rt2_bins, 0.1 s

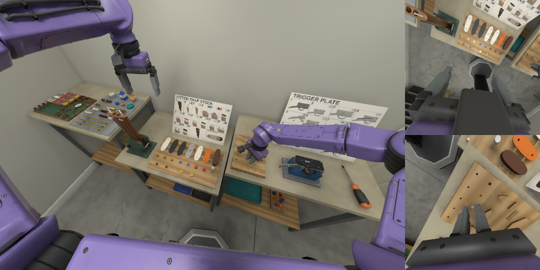R 500 -205 916, 0 0 -100, 84 54 0, 17. L 545 263 1257, 0 0 -100, 0 -100 0, 94. Base. Camera 127 7 1530, 64 6 -77, 9 -100 0

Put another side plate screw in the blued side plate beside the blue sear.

0 128 128 124 128 128 128 210 128 128 128 128 128 128 0 128 128 128
